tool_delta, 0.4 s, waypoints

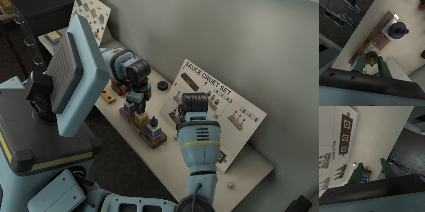R 109 724 487, -1 100 0, -32 0 -95, 50. L -70 766 695, 0 100 0, 41 -1 91, 34. Base. Camera 897, 1 73 68, 100 -1 0

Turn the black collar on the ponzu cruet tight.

R500500500 L501500502501501433511 B500500500
